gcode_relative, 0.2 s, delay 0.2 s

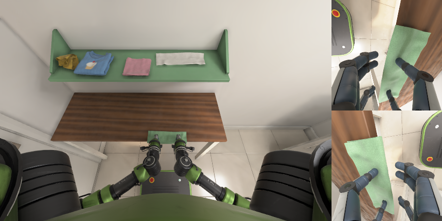R 341 -73 804, 42 6 -91, -91 7 -41, 37, tips 0 -28 145, 12 26 146, -12 27 147. L 342 54 804, 42 -7 -91, 91 6 41, 38, tips 0 28 146, 12 -27 146, -12 -27 146. Base. Camera 99 0 1617, 52 0 -85, 0 -100 0

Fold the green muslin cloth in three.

T1 G91 G1 X-0.1 Y0.1 Z-0.4 A0.0 B-0.2 C0.0 S35.8
T2 G91 G1 X0.2 Y-0.2 Z-0.4 A0.2 B-0.2 C0.0 S34.6
